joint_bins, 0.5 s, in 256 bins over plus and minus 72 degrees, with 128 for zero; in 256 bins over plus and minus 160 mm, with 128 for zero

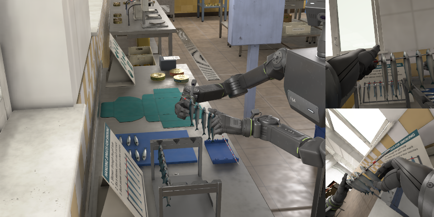R joints 25 51 -28 101 134 -37 14, 518 -142 267, -17 98 -1, 98 17 0, 13, tips 12 27 104, 20 53 105, 5 52 105, -8 36 47, -18 35 43. L joints 73 47 -95 131 -25 -61 131, 511 24 279, 59 -64 -49, -73 -16 -67, 0, tips 45 -84 65, 19 -39 47, 4 -37 45, -10 -35 39, -24 -37 42. Torso joints 824. Base. Camera 1015 1214 890, -25 -89 -39, -96 28 -2

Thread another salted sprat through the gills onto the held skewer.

128 128 128 128 128 128 128 63 127 116 131 129 136 130 129 135 130 128 128 128 128 128 128 128 128 128 128 128 128 128 0 128 128 128 128 128 128 128 128 128 128 128 128 128 128 128 128 128 128 128
